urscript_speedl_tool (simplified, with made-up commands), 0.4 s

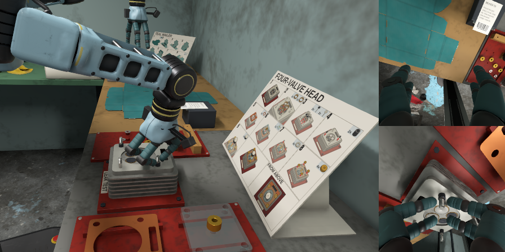R -69 328 558, -22 96 17, -62 0 -78, 15, tips 18 -15 108, 19 16 108, -19 15 108, -19 -15 109. L -197 123 1111, 0 100 0, 48 0 -88, 112, tips 19 66 131, 19 -66 131, -19 -66 131, -19 66 131. Base. Camera 1213, 3 38 92, 100 -7 0

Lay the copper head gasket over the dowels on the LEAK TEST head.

right: speedl(in_tool([0.000, 0.016, -0.053, 0.02, 0.04, 0.10]), a=5)
right: rq_move(180)
right: set_thumb([0.000, -0.021, 0.002])
right: set_index([0.000, 0.021, 0.001])
right: set_middle([0.000, 0.022, 0.002])
right: set_ring([0.000, -0.021, 0.002])
left: speedl(in_tool([0.000, 0.000, 0.000, 0.00, 0.00, 0.00]), a=5)
left: rq_move(0)
left: set_thumb([0.000, 0.000, 0.000])
left: set_index([0.000, 0.000, 0.000])
left: set_middle([0.000, 0.000, 0.000])
left: set_ring([0.000, 0.000, 0.000])
set_base([0.000, 0.000, 0.000])
